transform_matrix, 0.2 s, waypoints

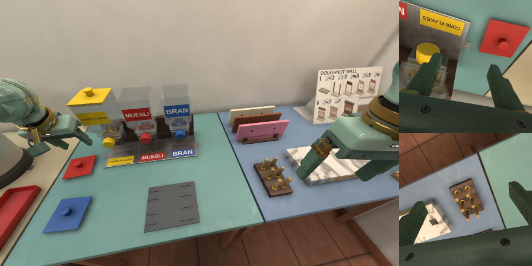R 335 -258 1062, 0 0 -100, 0 100 0, 110. L 486 418 964, 30 7 -95, -26 97 0, 62. Base. Camera 178 2 1308, 73 2 -68, 3 -100 0
right matrix: -1.000 0.000 -0.001 0.335 0.000 1.000 0.001 -0.258 0.001 0.001 -1.000 1.062; gripper: 0.110
left matrix: -0.919 -0.256 0.301 0.486 -0.245 0.967 0.075 0.418 -0.310 -0.005 -0.951 0.964; gripper: 0.062
base: 0.000 0.000 0.000

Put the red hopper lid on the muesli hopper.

right matrix: -1.000 0.000 -0.001 0.335 0.000 1.000 0.000 -0.258 0.001 0.000 -1.000 1.062
left matrix: -0.925 -0.273 0.266 0.487 -0.261 0.962 0.079 0.471 -0.277 0.004 -0.961 0.932; gripper: 0.058
